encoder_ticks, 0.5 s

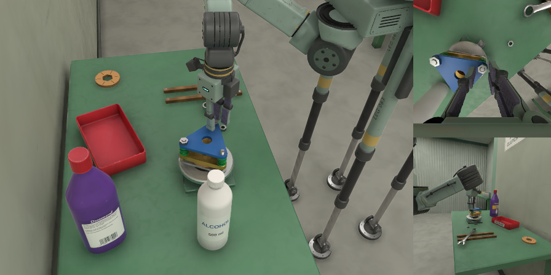R joints 47 113 -72 116 -61 95 133, 599 120 141, 0 0 -100, -85 -53 0, 27. Torso joints 511. Base. Camera 847 765 816, -22 -64 -73, -95 31 2
2582,3337,1231,3372,1352,3125,3556,27,511,0,0,2048

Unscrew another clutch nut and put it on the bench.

2574,3310,1245,3375,1336,3150,3425,12,511,0,0,2048
